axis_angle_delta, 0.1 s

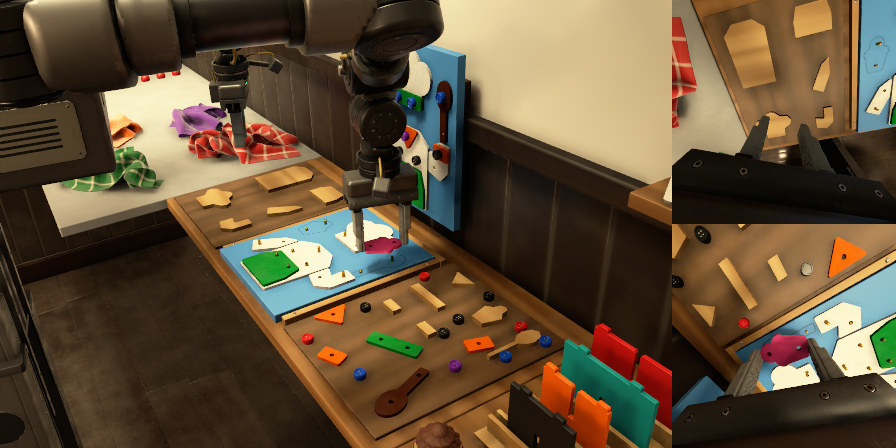R 508 -111 70, 0 -1 -100, -99 14 0, 62. L 366 263 149, 0 0 -100, -28 -96 0, 41. Base. Camera 152 -964 607, 27 83 -48, 94 -34 -6

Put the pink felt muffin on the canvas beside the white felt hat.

right position: -1.6 5.5 -0.1; rotation: 0.00 0.00 1.00 5.0; gripper: 5.3
left position: 0.0 0.0 0.0
base: 0.0 0.0 0.0
